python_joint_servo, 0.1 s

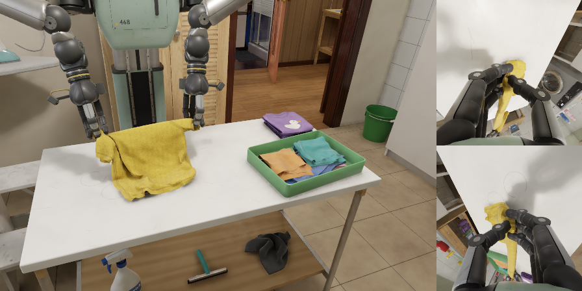R joints 113 53 -124 130 -54 -19 -20, 501 -201 935, 39 14 -91, -92 3 -39, 1, tips 0 -5 143, 23 3 144, 0 13 148, -23 2 144. L joints 110 30 -120 122 -55 -19 -2, 521 90 934, 40 -14 -91, 92 4 40, 0, tips 0 5 143, 23 -2 144, 0 -13 148, -23 -4 145. Torso joints 733. Base. Camera 1362 -164 1374, -80 32 -51, 35 94 3
right.servo_j([1.967, 0.917, -2.163, 2.263, -0.942, -0.330, -0.341])
right.gripper.move(0.001)
right.move_thumb(0.000, -0.005, 0.143)
right.move_index(0.023, 0.003, 0.144)
right.move_middle(0.000, 0.013, 0.148)
right.move_ring(-0.023, 0.002, 0.144)
left.servo_j([1.924, 0.530, -2.099, 2.134, -0.958, -0.327, -0.041])
left.gripper.move(0.000)
left.move_thumb(0.000, 0.005, 0.143)
left.move_index(0.023, -0.002, 0.144)
left.move_middle(0.000, -0.013, 0.148)
left.move_ring(-0.023, -0.004, 0.145)
torso.move(0.733)
base.move(0.000, 0.000, 0.000)

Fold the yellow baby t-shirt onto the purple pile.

right.servo_j([1.931, 0.940, -2.163, 2.309, -0.944, -0.387, -0.335])
right.gripper.move(0.000)
right.move_thumb(0.000, 0.004, 0.139)
right.move_middle(0.000, 0.000, 0.144)
right.move_ring(-0.023, 0.002, 0.143)
left.servo_j([1.915, 0.521, -2.126, 2.178, -0.945, -0.374, -0.004])
left.move_thumb(0.000, -0.004, 0.139)
left.move_middle(0.000, -0.001, 0.144)
left.move_ring(-0.023, -0.002, 0.144)
